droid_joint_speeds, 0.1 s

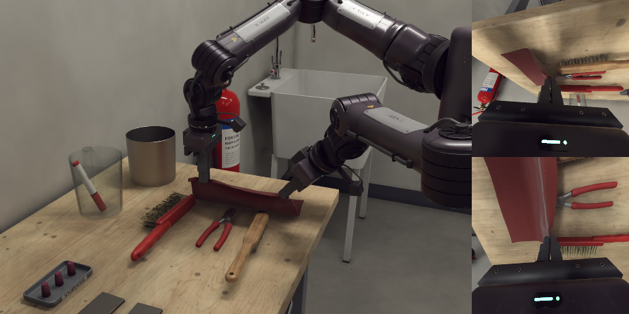R joints -48 131 24 87 -61 26 163, 505 -437 93, -1 -4 -100, 69 73 -4, 2. L joints 83 -9 -94 93 -51 -30 120, 367 -290 93, 30 -58 -76, 88 48 -3, 2. Torso joints 766. Camera 860 587 582, -36 -85 -38, -92 39 1

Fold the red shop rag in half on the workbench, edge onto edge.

[0.01, -0.02, 0.00, 0.04, 0.00, -0.02, 0.02, 1.00, 0.00, -0.01, 0.00, -0.01, 0.00, 0.00, 0.00, 1.00, 0.000]
